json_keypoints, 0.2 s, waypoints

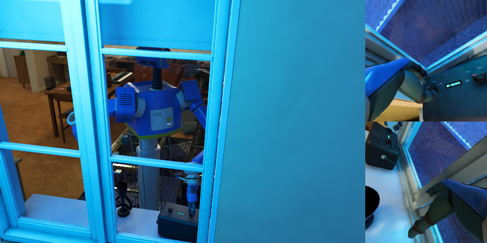R 288 -423 220, 0 0 -100, 100 0 0, 96, tips 15 -12 123, 21 106 124, 4 106 125. L 569 -48 196, 0 0 -100, -92 40 0, 35, tips 15 -22 124, 21 -72 125, 4 -72 125. Camera 1534 -682 1202, -79 46 -39, 49 87 4
{"right": {"points": [288.2, -423.3, 340.1, 230.1, -423.2, 220.2, 346.1, -423.4, 220.1], "thumb": [15.0, -12.0, 123.1], "index": [21.2, 105.6, 124.3], "middle": [4.0, 106.3, 125.3]}, "left": {"points": [569.3, -48.1, 315.5, 543.6, -37.0, 195.6, 594.2, -58.9, 195.4], "thumb": [15.5, -22.0, 124.1], "index": [21.0, -72.0, 125.1], "middle": [3.8, -72.3, 125.1]}}

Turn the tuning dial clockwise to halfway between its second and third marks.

{"right": {"points": [287.7, -423.2, 339.2, 229.7, -423.1, 219.2, 345.7, -423.2, 219.2]}, "left": {"points": [557.5, -60.8, 330.3, 529.7, -57.1, 210.4, 584.1, -64.2, 210.1], "thumb": [15.3, -22.1, 124.1], "index": [21.1, -71.1, 125.1], "middle": [3.8, -71.7, 125.2]}}
